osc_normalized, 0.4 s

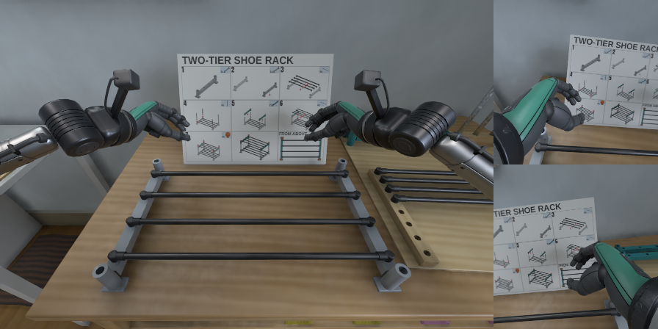R 623 -153 140, 36 62 -69, 92 -34 17, 26, tips 15 27 125, 24 67 126, 6 68 126, -10 41 65, -22 39 59. L 621 152 141, 35 -62 -70, -93 -33 -17, 25, tips 15 -27 125, 24 -67 125, 7 -67 125, -10 -40 66, -21 -39 59. Base. Head 0 27. Camera 198 0 403, 76 0 -66, 0 -100 0

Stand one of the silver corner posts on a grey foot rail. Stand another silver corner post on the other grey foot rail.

[-0.009, -0.001, 0.071, 0.000, 0.000, 0.000, 0.46, 0.000, 0.000, 0.000, 0.000, 0.000, 0.000, 0.000, 0.000, 0.000, 0.000, 0.000, 0.000, 0.000, 0.000, 0.000, -0.004, -0.006, 0.072, 0.000, -0.013, 0.000, 0.47, 0.000, 0.000, 0.000, 0.000, 0.000, 0.000, 0.000, 0.000, 0.000, 0.000, 0.000, 0.000, 0.000, 0.000, 0.000, 0.000, 0.000, 0.000, 0.000, 0.000]
